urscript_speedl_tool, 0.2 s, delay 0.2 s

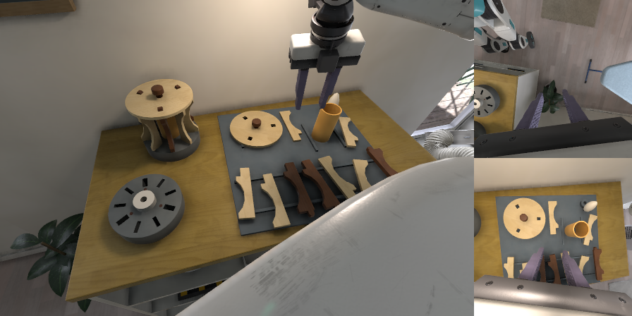R 185 329 457, 10 98 15, 100 -9 -4, 48. L -551 273 -10, 0 100 0, -85 0 -53, 49. Base. Head -32 50. Camera 533, 0 77 64, 100 0 0

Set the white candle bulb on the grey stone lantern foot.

speedl(in_tool([0.166, 0.107, 0.124, -0.06, 0.15, 0.48]), a=5) # right
rq_move(159) # right
speedl(in_tool([0.000, 0.000, 0.000, 0.00, 0.00, 0.00]), a=5) # left
rq_move(157) # left
set_base([0.000, 0.000, 0.00])
set_head([0.00, 0.00])
